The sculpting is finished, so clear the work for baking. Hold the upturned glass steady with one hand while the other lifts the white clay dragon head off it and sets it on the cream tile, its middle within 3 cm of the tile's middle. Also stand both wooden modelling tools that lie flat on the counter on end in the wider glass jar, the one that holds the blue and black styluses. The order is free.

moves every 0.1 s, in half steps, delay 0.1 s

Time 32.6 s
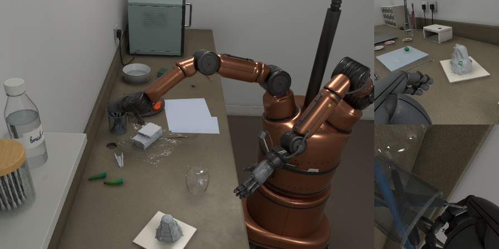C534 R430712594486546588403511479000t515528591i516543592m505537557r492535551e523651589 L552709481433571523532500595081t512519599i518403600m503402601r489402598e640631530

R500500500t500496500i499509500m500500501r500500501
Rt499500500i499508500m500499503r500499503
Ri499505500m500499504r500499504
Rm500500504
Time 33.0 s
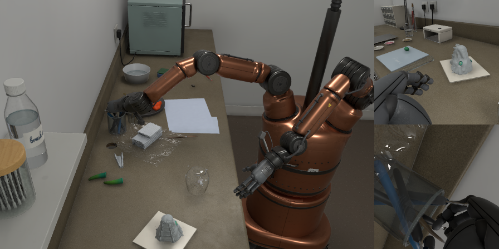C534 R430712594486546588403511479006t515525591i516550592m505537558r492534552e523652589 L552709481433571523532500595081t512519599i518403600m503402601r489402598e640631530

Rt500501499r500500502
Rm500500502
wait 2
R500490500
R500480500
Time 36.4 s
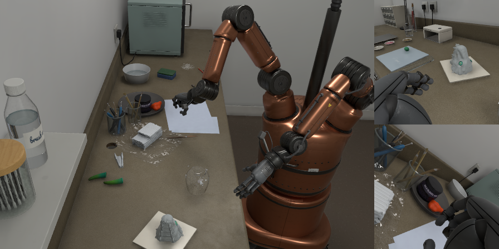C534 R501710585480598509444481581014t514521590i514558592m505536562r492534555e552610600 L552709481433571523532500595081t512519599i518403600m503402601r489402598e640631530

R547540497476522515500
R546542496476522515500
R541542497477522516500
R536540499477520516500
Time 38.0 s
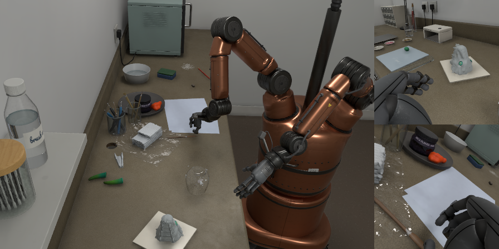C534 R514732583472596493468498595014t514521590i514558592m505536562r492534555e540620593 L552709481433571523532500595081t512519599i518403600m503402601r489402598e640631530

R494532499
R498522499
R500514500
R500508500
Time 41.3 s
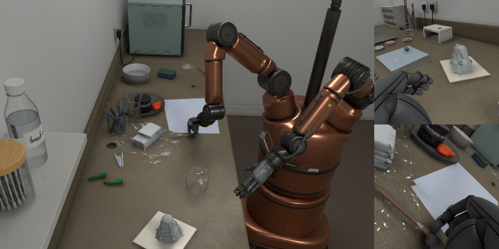C534 R513736583480598495467498594001t515528590i516545592m506537555r492535549e537624593 L552709481433571523532500595081t512519599i518403600m503402601r489402598e640631530

R500472500
R500482500
R500492500
hold
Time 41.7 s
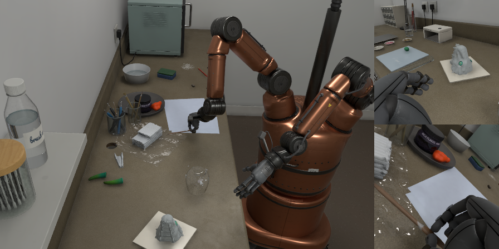C534 R513731583480598495467498594001t515528590i516545592m506537557r492535550e541619595 L552709481433571523532500595081t512519599i518403600m503402601r489402598e640631530

hold
R499498502
R498496504
R496490505504496500500
R493484506508492497500
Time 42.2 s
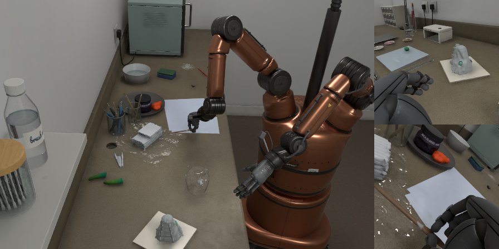C534 R512730583480598495467498594001t515528590i516545592m506537557r492535550e542618595 L552709481433571523532500595081t512519599i518403600m503402601r489402598e640631530

R487476509511486494500
R479470512514482493500
R470466513516476494500
R465464510514470493500
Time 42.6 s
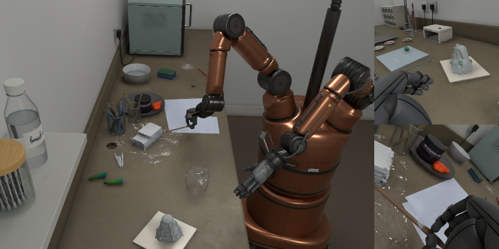C534 R510726585483599501458492590001t515528590i516545592m506537557r492535550e544616596 L552709481433571523532500595081t512519599i518403600m503402601r489402598e640631530

R459466508512466492500
R454468505510466493500
R450468504511466494500
R448468503511466494500
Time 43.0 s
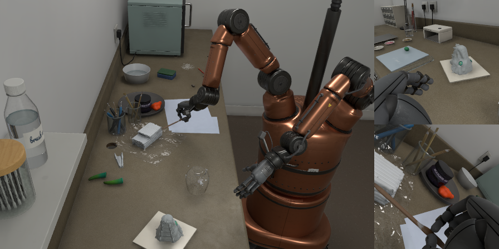C534 R501719587488599507438487577001t515528590i516545592m506537557r492535550e548613599 L552709481433571523532500595081t512519599i518403600m503402601r489402598e640631530

R448468503513466495500
R448470503515466496500
R448470503518466495500
R448468503518466495500
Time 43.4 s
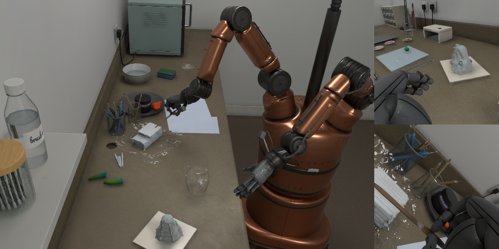C534 R488711588489598515418482554001t515528590i516545592m506537557r492535550e550611602 L552709481433571523532500595081t512519599i518403600m503402601r489402598e640631530

R449468501519466497500
R447468500519466497500
R450472499521468498500
R450472499522470499500
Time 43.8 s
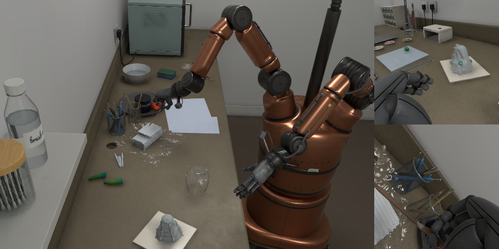C534 R477705588487596526407479530001t515528590i516545592m506537557r492535550e550610602 L552709481433571523532500595081t512519599i518403600m503402601r489402598e640631530

R450472499522470499500
R450472499522472499500
R452472500524472500500
R452472498526472501500
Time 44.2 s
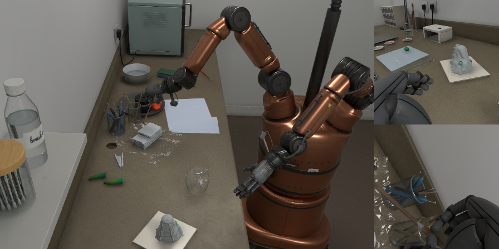C534 R466699588480590538403477505001t515528590i516545592m506537557r492535550e549612602 L552709481433571523532500595081t512519599i518403600m503402601r489402598e640631530

R455474497526474501500e487510505
R455476497526474501500
R454476499528474502500
R456476495528474502500
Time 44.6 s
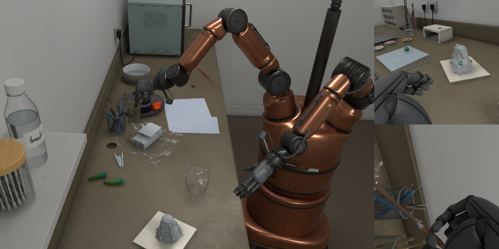C534 R457694588472583549404477484001t515528590i516545592m506537557r492535550e547613603 L552709481433571523532500595081t512519599i518403600m503402601r489402598e640631530

R459478494528476502500
R460478495528478502500
R460480495530478502500
R462480496531478503500
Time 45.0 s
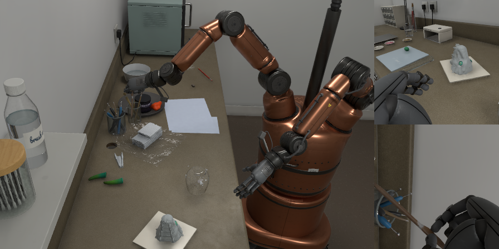C534 R447689587462571559409482463001t515528590i516545592m506537557r492535550e544616601 L552709481433571523532500595081t512519599i518403600m503402601r489402598e640631530

R462482496531478503500
R463482494531480503500
R466482493530480502500
R468484494532482501500
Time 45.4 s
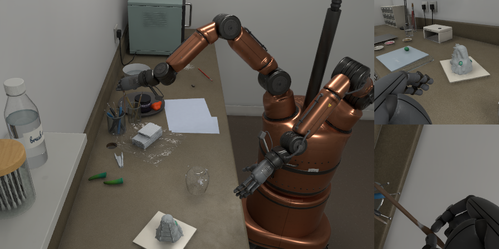C534 R439684586450555567417491446001t515528590i516545592m506537557r492535550e541619600 L552709481433571523532500595081t512519599i518403600m503402601r489402598e640631530

R469484497531482503500
R472484494531482503500
R476482496533482504500
R477486496531484503500
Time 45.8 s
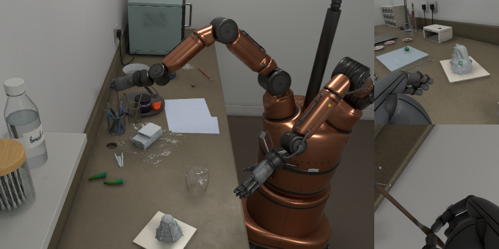C534 R432680585440538570425504434001t515528590i516545592m506537557r492535550e538622598 L552709481433571523532500595081t512519599i518403600m503402601r489402598e640631530

R483504499525488503500
R489522500519492502500
R496542500
R498556499
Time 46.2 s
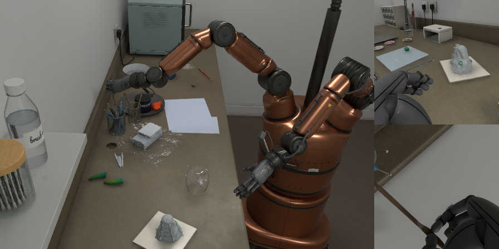C534 R428681585432523570431516429001t515528590i516545592m506537557r492535550e536625597 L552709481433571523532500595081t512519599i518403600m503402601r489402598e640631530

R499552502500500500500e479526502
R499538502e485520504
R502518501
hold
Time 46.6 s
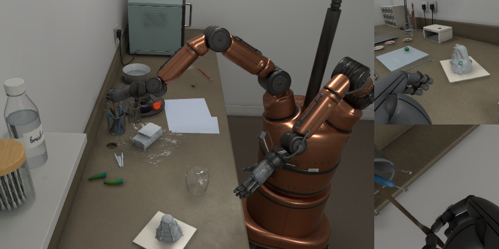C534 R427691585432522570432516429001t515528590i516545592m506537557r492535550e532630596 L552709481433571523532500595081t512519599i518403600m503402601r489402598e640631530

hold
hold
R502504501502500501500
R502508501
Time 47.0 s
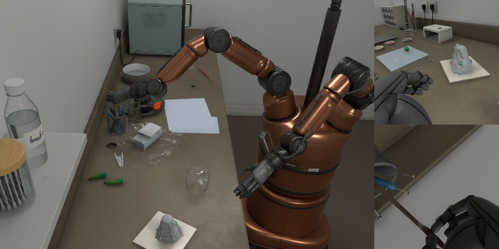C534 R427692584432521570432516429001t515528590i516545592m506537557r492535550e532630596 L552709481433571523532500595081t512519599i518403600m503402601r489402598e640631530

R502514501503504503500
R503518503
R504522502503502503500
R503524503501502503500
